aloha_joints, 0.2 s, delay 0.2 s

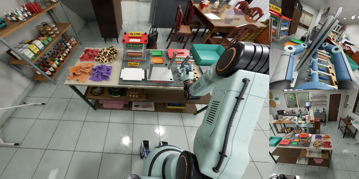R joints 20 41 120 -22 -89 103, 603 -136 1030, 99 4 13, 6 -99 -11, 19, tips 0 -21 147, 13 11 144, -12 10 144. Torso joints 270. Base. Camera 43 213 1507, 55 3 -84, 5 -100 0
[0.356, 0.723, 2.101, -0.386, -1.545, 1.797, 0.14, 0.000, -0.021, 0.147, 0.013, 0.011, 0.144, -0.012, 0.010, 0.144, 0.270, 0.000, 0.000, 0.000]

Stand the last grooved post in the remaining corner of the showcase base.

[0.346, 0.803, 2.083, -0.382, -1.612, 1.781, 0.03, 0.000, -0.011, 0.143, 0.010, 0.005, 0.142, -0.009, 0.005, 0.142, 0.270, 0.000, 0.000, 0.000]
